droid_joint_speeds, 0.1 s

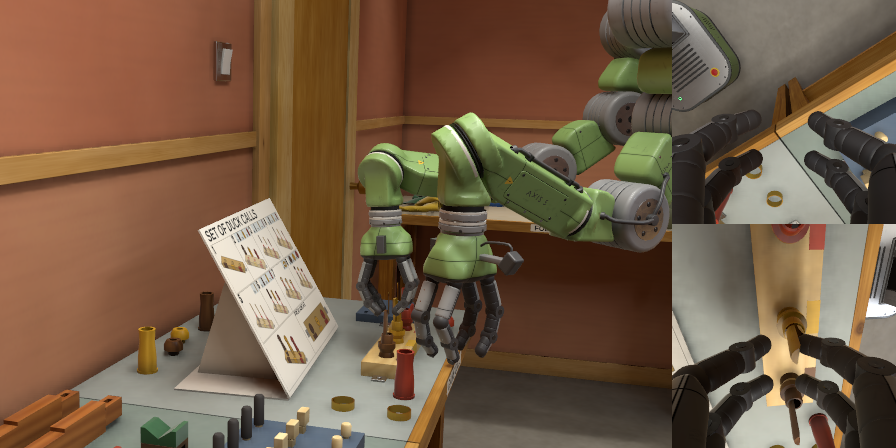R joints -25 10 33 53 143 123 -17, 493 21 916, -9 7 -99, -100 0 9, 19, tips 19 -17 147, 18 18 146, -18 17 146, -18 -17 146. L joints 45 -20 46 89 115 154 -55, 320 440 982, 0 0 -100, 57 82 0, 36, tips 18 26 146, 18 -26 147, -18 -26 147, -18 26 147. Torso joints 847. Base. Camera 205 1490 1301, 26 -95 -15, -96 -26 3

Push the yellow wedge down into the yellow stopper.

[0.01, 0.02, -0.01, -0.02, 0.01, -0.01, 0.00, 0.84, 0.000, 0.000, 0.000, 0.000, 0.000, 0.000, 0.000, 0.000, 0.000, 0.000, 0.000, 0.000, -0.01, 0.01, 0.00, -0.01, 0.00, 0.00, 0.01, 0.72, 0.000, 0.000, 0.000, 0.000, 0.000, 0.000, 0.000, 0.000, 0.000, 0.000, 0.000, 0.000, 0.000, 0.000, 0.000, 0.00]
